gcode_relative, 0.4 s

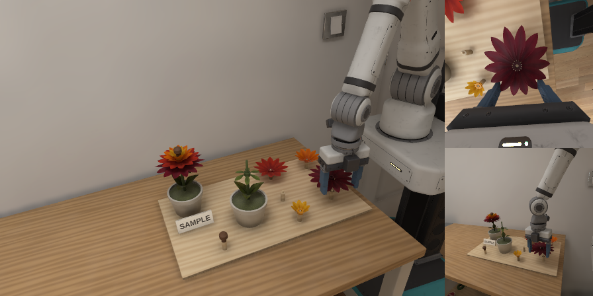R 398 169 890, 0 0 -100, -100 7 0, 78. Camera 833 745 1449, -19 -83 -53, -96 27 -8

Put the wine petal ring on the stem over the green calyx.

G91 G1 X66.0 Y-1.6 Z57.8 A0.1 B-0.1 C-3.3 S77.5
